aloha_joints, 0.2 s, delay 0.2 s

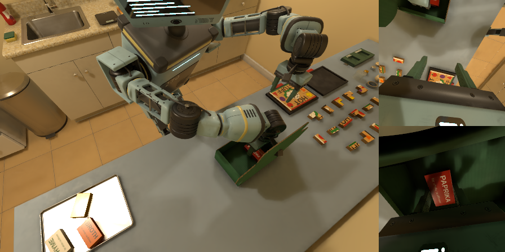R joints 122 4 -106 59 102 -79 66, 602 -19 885, 0 0 -100, -21 -98 0, 51. L joints 135 29 -90 83 104 -100 -48, 554 160 1072, -1 0 -100, -98 21 1, 70. Torso joints 398. Base. Camera 643 -470 1584, -41 40 -82, 72 69 -2
[2.348, 0.510, -1.573, 1.441, 1.819, -1.750, -0.831, 0.63, 2.121, 0.069, -1.845, 1.032, 1.776, -1.378, 1.148, 0.46, 0.398, 0.000, 0.000, 0.000]

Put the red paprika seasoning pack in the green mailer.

[2.348, 0.510, -1.573, 1.442, 1.819, -1.750, -0.830, 0.63, 2.122, 0.068, -1.848, 1.037, 1.769, -1.375, 1.153, 0.64, 0.398, 0.000, 0.000, 0.000]
